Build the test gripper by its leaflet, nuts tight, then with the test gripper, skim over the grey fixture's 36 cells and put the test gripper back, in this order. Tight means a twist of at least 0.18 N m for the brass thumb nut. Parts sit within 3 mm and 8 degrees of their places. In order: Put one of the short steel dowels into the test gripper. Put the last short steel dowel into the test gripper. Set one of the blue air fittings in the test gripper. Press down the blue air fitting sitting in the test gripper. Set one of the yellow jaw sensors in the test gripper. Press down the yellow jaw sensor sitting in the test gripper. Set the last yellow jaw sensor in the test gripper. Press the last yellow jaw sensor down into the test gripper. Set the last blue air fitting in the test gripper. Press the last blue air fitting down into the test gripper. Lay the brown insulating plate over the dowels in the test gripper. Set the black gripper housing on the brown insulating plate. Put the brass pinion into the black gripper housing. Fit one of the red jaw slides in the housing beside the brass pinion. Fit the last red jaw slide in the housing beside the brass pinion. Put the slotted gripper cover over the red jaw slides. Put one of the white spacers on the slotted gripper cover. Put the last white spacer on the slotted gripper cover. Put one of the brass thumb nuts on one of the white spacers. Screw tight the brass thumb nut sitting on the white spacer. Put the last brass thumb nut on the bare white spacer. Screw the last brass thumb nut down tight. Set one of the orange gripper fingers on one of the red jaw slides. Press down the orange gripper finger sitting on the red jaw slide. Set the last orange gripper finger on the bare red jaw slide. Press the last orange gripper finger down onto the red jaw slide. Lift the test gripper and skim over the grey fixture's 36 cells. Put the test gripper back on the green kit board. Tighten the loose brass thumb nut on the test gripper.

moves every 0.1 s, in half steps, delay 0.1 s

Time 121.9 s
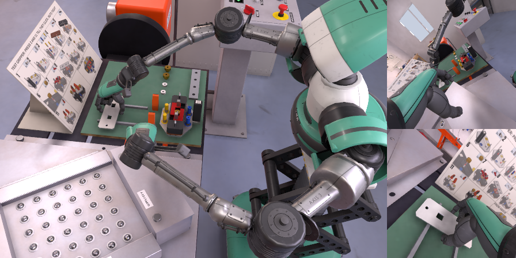C547 R444731484501600499400501507037t515509624i515580625m506544574r490540566l478540559e543655514 L485694410499598520502520402067t515494625i524412626m506412625r490460566l479461559e553659333

Ri500495500
Ri500499500
Rt500506500i500495500m500500499r500500499
Rt500512500i501490499m500500497r500500497l501500498
Rt501516499i502486498
Rt501514499m500500497r500500497l501500497
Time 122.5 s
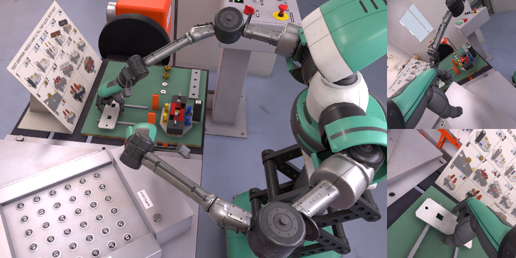C547 R444732484501600499400501507035t515510625i515577626m506544572r490540564l479540558e543655514 L485694410499598520502520402067t515494625i524412626m506412625r490460566l479461559e553659333

Rt501515498i502484497m500500497r500500497
R501496499i501484497m500500497r500500497l500500498
R501486499m500500497r500500497l500500498
R500472500m500500497r500500497l500500498
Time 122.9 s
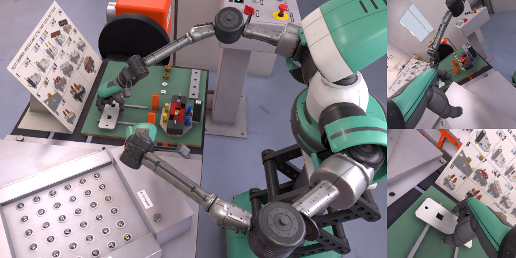C547 R444731484501600499400501507034t515511624i515576625m506544569r490540561l479540555e543654514 L485694410499598520502520402067t515494625i524412626m506412625r490460566l479461559e553659333

R500446500
R506424500t501516498i502485497m500500497r500501498l500501498e508456511
R528416500t501516498i501490498m500500497r500501498l500501498
R554424497
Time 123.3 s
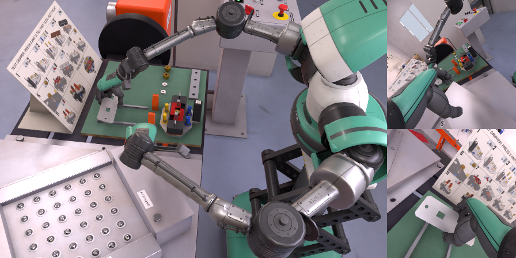C547 R445719484500600499400500507026t515515624i516568624m507544565r490540558l479540553e545646518 L485694410499598520502520402067t515494625i524412626m506412625r490460566l479461559e553659333

R581452496i500491499m500501498r500501499l500501498e541458564
R598480493500500497500e548476571
R606494493e551480565
R608498492r499501499e551492562
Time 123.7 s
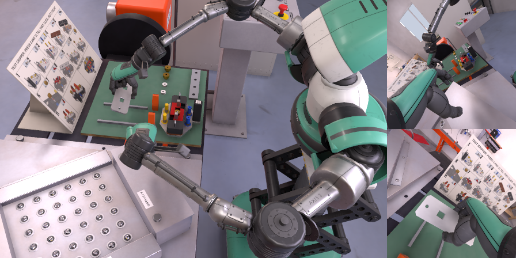C547 R462711483501600499400501507026t516516624i515569624m507545563r491541557l478541551e555638532 L485694410499598520502520402067t515494625i524412626m506412625r490460566l479461559e553659333

R608500492e551502560
R609502493
R606498493
R603502493
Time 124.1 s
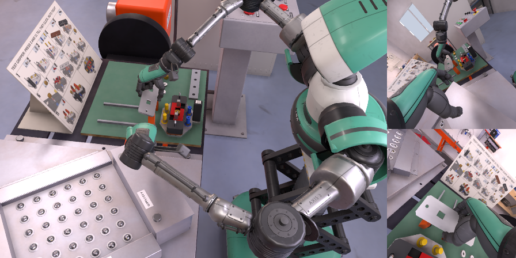C547 R485710482500600499400500507026t516516624i515569624m507545563r490542556l478542551e566639544 L485694410499598520502520402067t515494625i524412626m506412625r490460566l479461559e553659333

R589506493
R571510495e528506523
R542514497e514500509
R518518499
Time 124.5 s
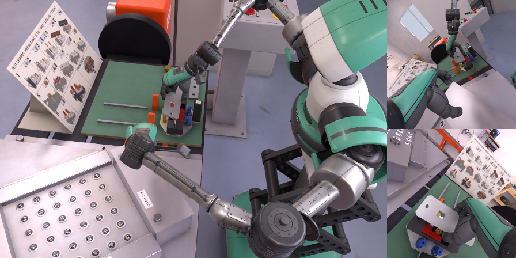C547 R503712481501600499400501507026t516516624i515569624m507545563r490542556l478542551e572640549 L485694410499598520502520402067t515494625i524412626m506412625r490460566l479461559e553659333

hold
R500502500
hold
hold
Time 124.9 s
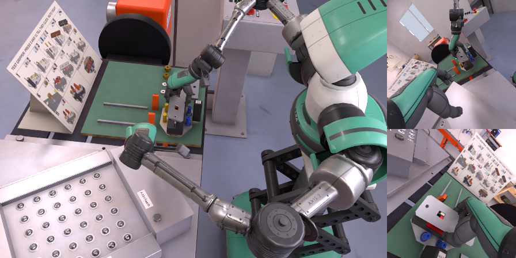C547 R504714481501600499400501507026t516516624i515569624m507545563r490542556l478542551e572641549 L485694410499598520502520402067t515494625i524412626m506412625r490460566l479461559e553659332

hold
hold
hold
hold
R500500500499502493500
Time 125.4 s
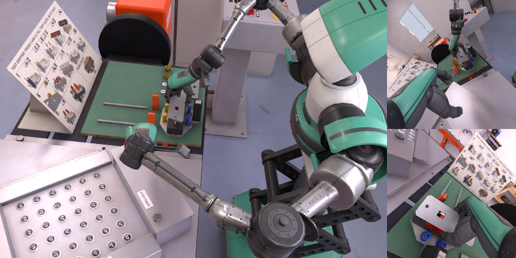C547 R504714481502600499400502507026t516516624i515569624m507545563r490542556l478542551e572641549 L485694410499598520502520402067t515494625i524412626m506412625r490460566l479461559e553659332

R500504500497502489500t500515498r500501500
R499506501497500486500
R499506501497500483500
R500506500496502482500
